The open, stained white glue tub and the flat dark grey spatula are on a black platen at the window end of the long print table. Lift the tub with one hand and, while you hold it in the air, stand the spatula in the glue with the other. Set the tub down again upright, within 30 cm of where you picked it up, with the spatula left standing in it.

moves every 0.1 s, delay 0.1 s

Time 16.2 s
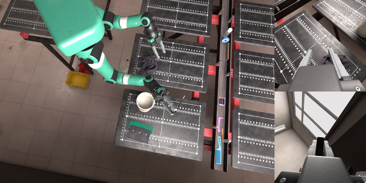C575 R550698276546453424471573438019e464734335 L544739372542577452426498432046e461705413

R493473556484474485500 L496494477499504498500
R494478555485474487500 L496493477499504498500
R496482553486474490500 L495494477499504498500
R497487548488476493500 L495494479499503498500
R498490542490478495500 L495495482499503499500
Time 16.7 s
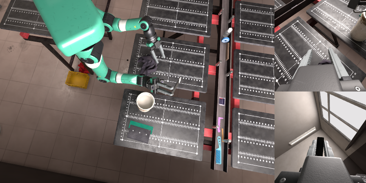C575 R546687300556430456512559420019e453735338 L542737362541575449422500437046e461705409

R499494532492483497500 L497496487499502499500
R500496523495487498500 L498497491
R501498512497493499500 L499499494
L499500497
hold
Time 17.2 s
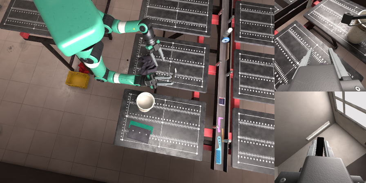C575 R546684311560424476531551420019e449734338 L541735357541574447421500439046e460704406

hold
hold
B500500496
B500500487
R500500500 B500500473
B500500458
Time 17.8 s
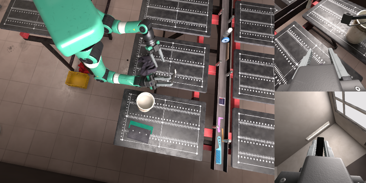C575 R545685309560424474530550419019e449734338 L541735354540574446420500440046e460704406

B500500445
R500500500 B500500435
B500500427
B500500421
B500500417
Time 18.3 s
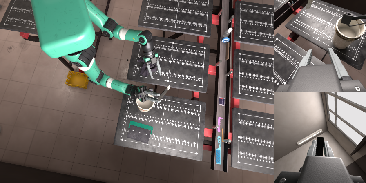C575 R527685286553424463512550414019e440734335 L533735331528574439409500458046e465704399

B500500417
B500500419
B500500424
B500500432
B500500442
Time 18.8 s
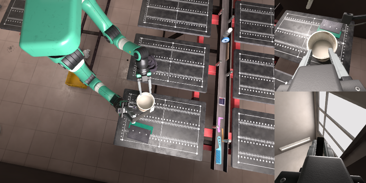C575 R497685262541424450488550414019e427734333 L515735304510574434401500485046e468704388

B500500454
B500500467
B500500482
hold
hold
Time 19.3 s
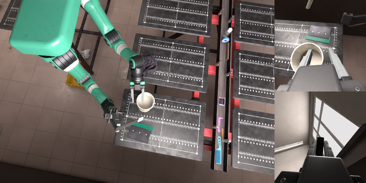C575 R482685254534424445478550417019e420734333 L505735294502574433400500497046e469704382

hold
hold
hold
L500505500
L500511500
L500519499
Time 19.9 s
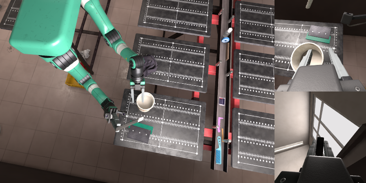C575 R482685254534424445478550417019e420734333 L505736294502574433400500497046e469704382

L500524497
L500529495
L500532493
L500530493
L501526494
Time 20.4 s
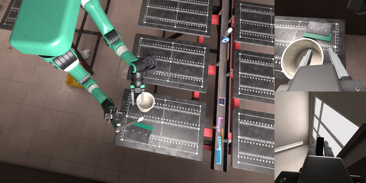C575 R482685254534424445478550417019e420734333 L505748292502574433400500497046e468705382

L501518495
L500512497
hold
hold
hold
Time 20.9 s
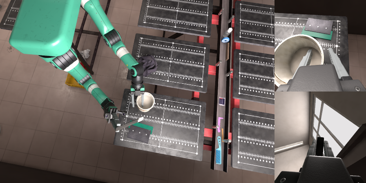C575 R482685254534424445478550417019e420734333 L505754291502574433400500497046e469704381

hold
L500500500500500500460
L500500500500500500460
L500500500500500500460
L500500500500500500469
hold
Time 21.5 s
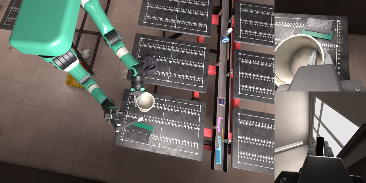C575 R482685254534424445478550417019e420734333 L505754291502574433400500497013e468704381

hold
R502500503499498500500
R506499508497495500500 L499501500
R512497516494490500500 L499499500
R518494523491485499500 L499496500499502502500
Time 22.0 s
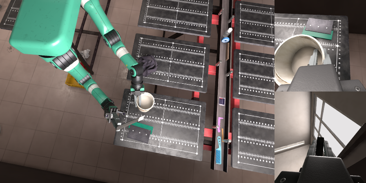C575 R483684256536423448481549415019e420734333 L505754291503575433400502497012e468704381

R523490528489480500500 L499491500499504502500
R527487532487476501500 L499485500500505501500
R529486533486474504500 L500479500500506500500
R530486533485474505500 L501475500499507498500
R530487531485474508500 L501476501499509498500
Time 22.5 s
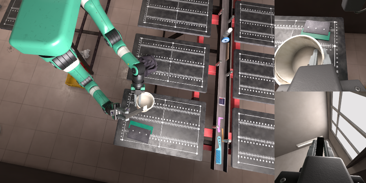C575 R494680269550417476509533406019e423735330 L504750291497575433400499503012e470702381

R531488529486475511500 L500476502499509498500
R531489527487476514500 L500477503500509498500
R532490525488478516500 L500479504500509497500
R532491522488480517500 L500483504500508498500
R530492519489483518500 L500485504499507498500
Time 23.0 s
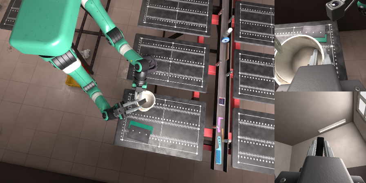C575 R508675281566426513539519410019e430733321 L504741293490575434401501517012e473699380

R526493516491487516500 L500489503499506499500
R520495513494490513500 L500491503499505498500
R514497509497494508500 L500494502
hold
R503499501499499502500
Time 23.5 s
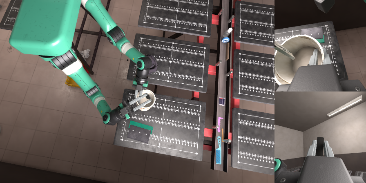C575 R517672287575443532550518415019e436731312 L504737294485574434403502524012e475697380

hold
hold
R500500500
L501499500500501498500
R500501500
R500506500
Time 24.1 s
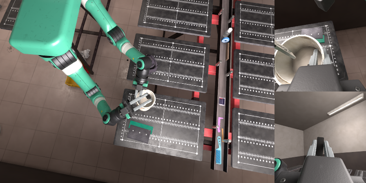C575 R517672288576444533550518416019e437730311 L504737294485574434403502524012e475697380

R500513500 L501498500
R499524500
R499532500 L501498500501499498500
R499539499 L501499500
R500543499 L501499500501500498500
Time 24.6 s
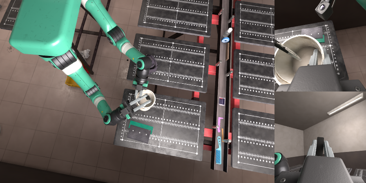C575 R517679288576444533550518416019e435731313 L504737294486574435403503525012e475697380

R500546499500500500500
R501547498
R501547498
R501545497
R501539498
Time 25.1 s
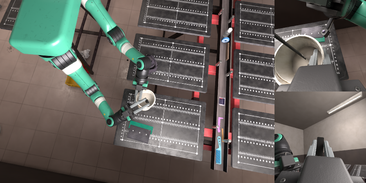C575 R517699287575443533550518416019e434732314 L504737294486575436403503525012e475697380

R501531498
R501521498
R501513498
R501506499
hold
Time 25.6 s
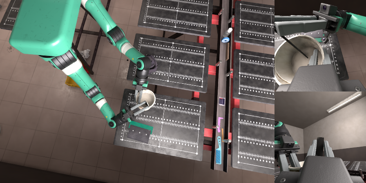C575 R517712286576443533550518416020e436731312 L504737294486575436403503525012e475697380

hold
R500500500
hold
hold
hold
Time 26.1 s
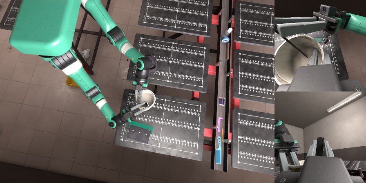C575 R517713286576444533550518416019e436731311 L504737294486575436403503525012e475697380

hold
L502498499
hold
hold
hold
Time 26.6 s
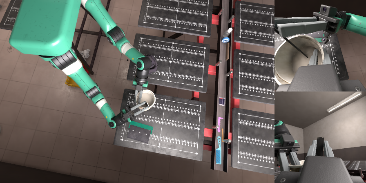C575 R517713286576444533550518416019e436731311 L504737294486575436403503525012e475696380

hold
R500500500500500500524
hold
hold
hold
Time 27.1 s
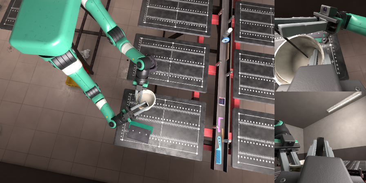C575 R517713286576444533550518416022e436731311 L504737294486575436403503525012e475696380

hold
hold
R498499498500500500505
R493498496
R485496493500500500505
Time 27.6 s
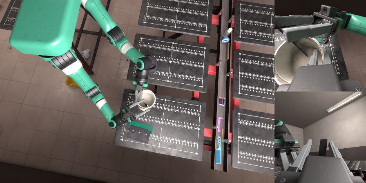C575 R517713286576444533550518416048e436731311 L504737294486575436403503525012e475696380

R477495489
R470493486500500500505 L501499499500499499500
R465492484 L501501498500497499500
R464492484500500500505 L502505497500495499500
R466492485 L502509496500494498500
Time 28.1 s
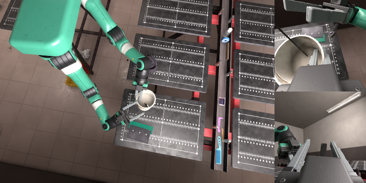C575 R507711282576444533550518415058e432731312 L504737294487575436403503523012e475696380

R472493488500500499500 L503513495500492499500
R479494491 L503517494500490499500
R486496494 L503521496500489499500
L503523496500489499500
L502523497500490499500
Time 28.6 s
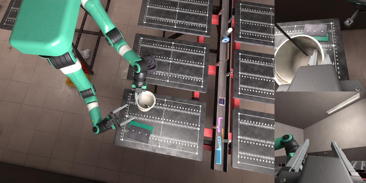C575 R495708277576444533550518415063e429732311 L505744292495576435401503511012e471700380

L502522498500491499500
L502517500500493499500
L502512500501495499500
L502505500
hold
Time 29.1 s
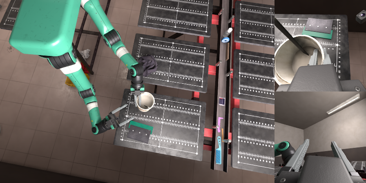C575 R494708277576443533550518415063e429732311 L506754291504576435400503498012e468703380

L501500500
hold
hold
hold
hold
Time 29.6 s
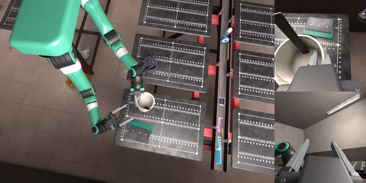C575 R494708276576443533550518415063e429732311 L506754291505576435400504497012e468703381

hold
L500498500500500499500
hold
hold
hold
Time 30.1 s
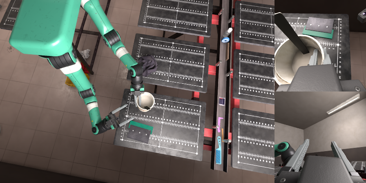C575 R494708276576443533550518415063e429732311 L506754291505576435400504497012e468704381

R500500499
L501500499500500500528
hold
hold
hold
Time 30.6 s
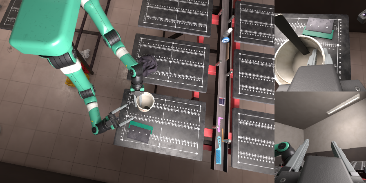C575 R494708276576443533550518415063e429731311 L506754291504575435400504497025e468703380

hold
hold
L500499501
L500494502
L500486504500499500505
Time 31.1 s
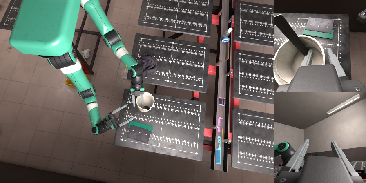C575 R494708276576443533550518415063e429731311 L506754291505576435400504497040e468703380

L500476507
L499467511500500500507
L499460514
L499457518500500501503
L498460525
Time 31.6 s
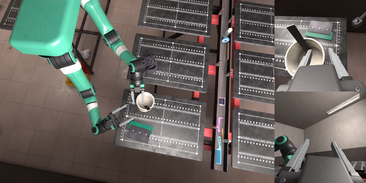C575 R494708276576443533550518415063e429731311 L506743294505576435400504497047e467706383

L498464531
L497474535
L497483534501501500500
L498492529
L499497521
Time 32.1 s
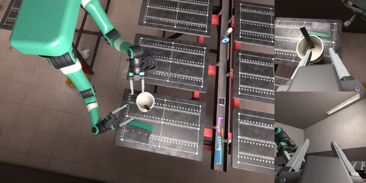C575 R494708276576443533550518415063e429731311 L505729307505576435400504496050e468710388

L499500512
L499500505
hold
hold
hold
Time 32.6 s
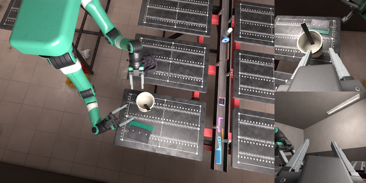C575 R494708276576443533550518415063e429732311 L504728313505576435400504497050e468713391

hold
hold
hold
hold
hold
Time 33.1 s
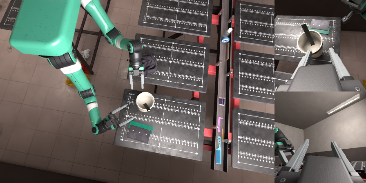C575 R494708276576443533550518415063e429732311 L504728313505576435400504497050e468713391

hold
hold
hold
hold
hold
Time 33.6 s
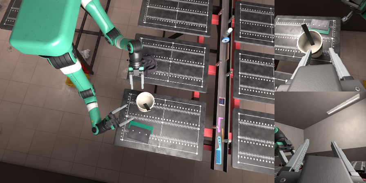C575 R494708276576443533550518415063e429732311 L504728313505576435400504497050e468713391

hold
hold
hold
hold
hold
